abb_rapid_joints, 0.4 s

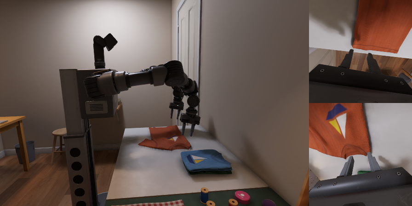R joints 101 12 -122 76 -68 27 -113, 563 -160 88, -19 1 -98, 98 -5 -19, 41. L joints 101 17 -125 72 -68 29 -129, 582 224 88, -19 -2 -98, -98 6 18, 42. Torso joints 718. Base. Camera 240 -1125 468, 13 98 -18, 99 -13 -2
T_ROB_R: MoveAbsJ [100.5,11.6,-121.6,75.6,-68.1,27.1,-113.4], vmax, fine, tool0;
T_ROB_R: g_MoveTo 41.3;
T_ROB_L: MoveAbsJ [100.8,16.8,-124.5,72.0,-68.3,28.7,-128.9], vmax, fine, tool0;
T_ROB_L: g_MoveTo 42.0;
Set_torso [717.9];
Set_base [0.0,0.0,0.0];

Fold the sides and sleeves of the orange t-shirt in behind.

T_ROB_R: MoveAbsJ [103.0,18.3,-116.4,95.8,-67.8,16.3,-100.4], vmax, fine, tool0;
T_ROB_L: MoveAbsJ [103.0,27.9,-117.8,92.8,-67.7,17.9,-118.9], vmax, fine, tool0;
T_ROB_L: g_MoveTo 39.0;
